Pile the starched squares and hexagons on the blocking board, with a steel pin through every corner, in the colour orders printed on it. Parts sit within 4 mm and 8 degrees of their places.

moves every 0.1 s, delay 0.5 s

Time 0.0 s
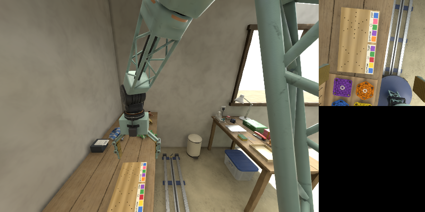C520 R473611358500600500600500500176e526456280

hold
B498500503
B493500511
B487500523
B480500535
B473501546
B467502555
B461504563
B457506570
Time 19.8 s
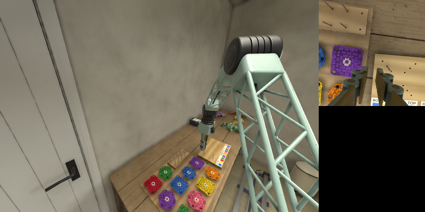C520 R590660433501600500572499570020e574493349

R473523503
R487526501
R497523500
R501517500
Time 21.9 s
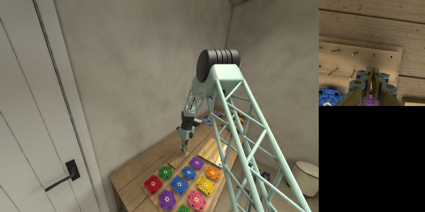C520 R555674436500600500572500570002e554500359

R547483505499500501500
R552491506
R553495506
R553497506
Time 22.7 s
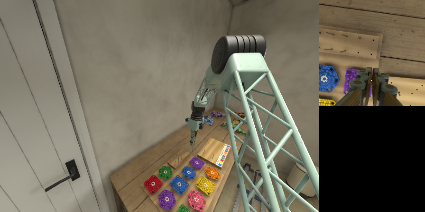C520 R575654438499600500571501570002e566492350

R552506506
R550511505
R543519504
R530525504
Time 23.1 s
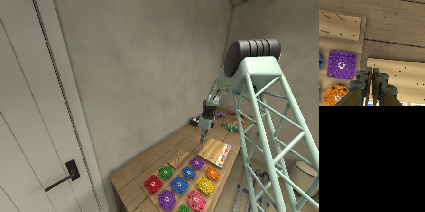C520 R597653441498600500571502570002e578495351

R517527502
R506521501
R500513500
hold
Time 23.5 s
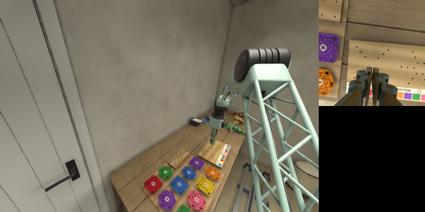C520 R619656443498600499571502570002e591501354

hold
hold
hold
R500504500
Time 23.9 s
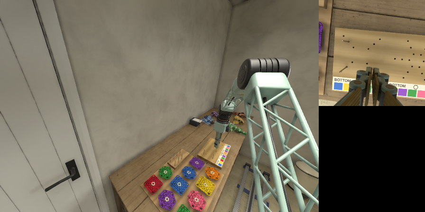C520 R628666444499600499571501570002e597508358

R500508500
R500512500
R500513500
R500514500
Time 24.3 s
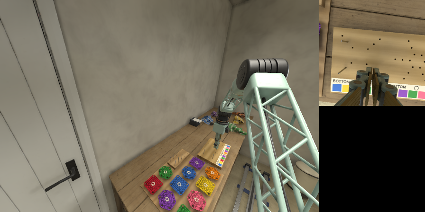C520 R628667444500600500571500570002e597508358

R500513499
R500508499
hold
hold
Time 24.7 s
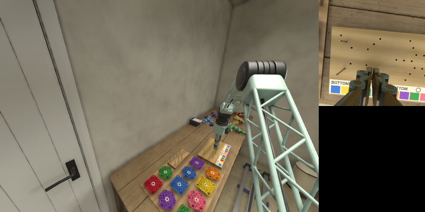C520 R628671444500600500571501570002e597510359

R500500500500500500514
hold
hold
hold
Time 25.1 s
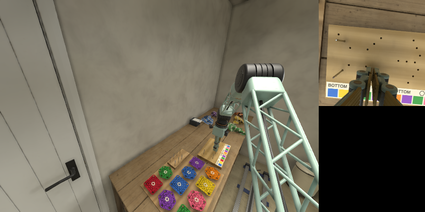C520 R628675444500600500571500570002e598512361

R500493500
R500480500
R492468500
R479465501
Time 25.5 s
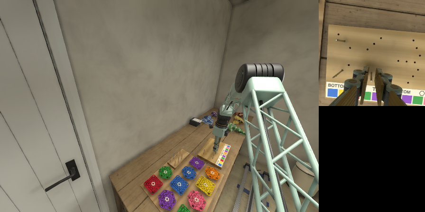C520 R628675444500600500571500570020e598512361

R464473501
R454485501
R448496501
R446500501
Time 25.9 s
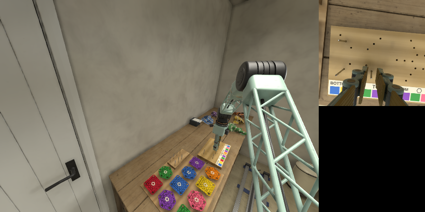C520 R628669444500600500572500570020e597510359

R447500501
R447499501
R446500501
R446500501
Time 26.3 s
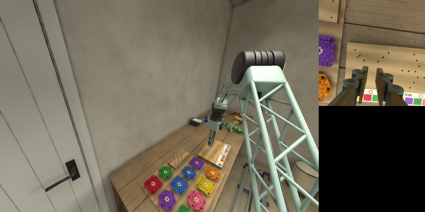C520 R612660445500600501572499570020e588502355

R447501500
R447501500
R447502501
R447504501
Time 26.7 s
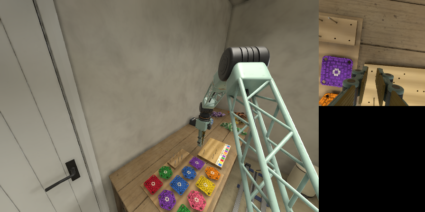C520 R589660445501600500572499570020e575499356

R453511501
R463518501
R477524501
R490526500
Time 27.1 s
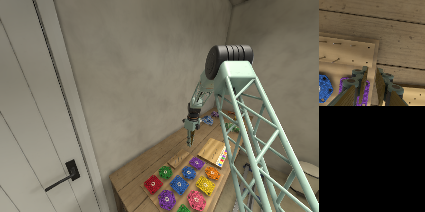C520 R566660445501600500572499570020e562498356

R498522500
R501516499
R501509500
hold
